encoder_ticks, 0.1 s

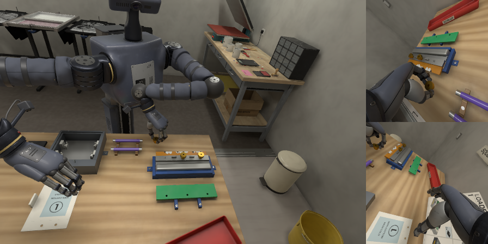R joints 80 116 -75 118 119 -63 -39, 330 -462 196, 0 0 -100, 80 60 0, 96, tips 15 -12 123, 21 106 124, 4 106 125, -13 107 122, -28 104 102. L joints 85 -9 -104 126 58 -113 145, 287 -64 73, 0 0 -100, -98 -19 0, 20, tips 16 -28 125, 24 -63 126, 7 -62 125, -10 -43 56, -22 -41 51. Torso joints 705. Base. Camera 733 -495 670, -46 64 -61, 74 66 13
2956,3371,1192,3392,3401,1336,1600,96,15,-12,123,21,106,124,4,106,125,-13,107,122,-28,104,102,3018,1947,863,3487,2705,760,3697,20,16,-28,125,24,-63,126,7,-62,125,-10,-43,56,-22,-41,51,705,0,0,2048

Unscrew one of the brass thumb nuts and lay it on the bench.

2956,3371,1192,3392,3401,1336,1600,96,15,-12,123,21,106,124,4,106,125,-13,107,122,-28,104,102,3018,1948,860,3487,2701,764,3693,5,16,-41,121,23,-57,124,6,-58,124,-10,-44,56,-21,-41,51,705,0,0,2048
